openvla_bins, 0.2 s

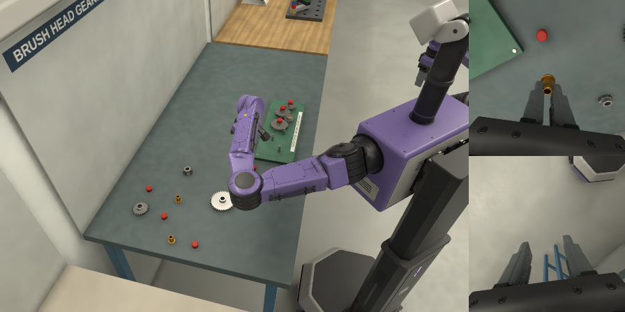R 809 -322 1548, 1 70 71, -82 41 -39, 50. L 26 -47 1379, -14 55 82, -79 44 -43, 15. Base. Camera 1063, -1 -70 -71

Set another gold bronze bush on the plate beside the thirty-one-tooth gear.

128 128 128 128 128 128 136 156 110 146 130 138 138 0 128 128 128
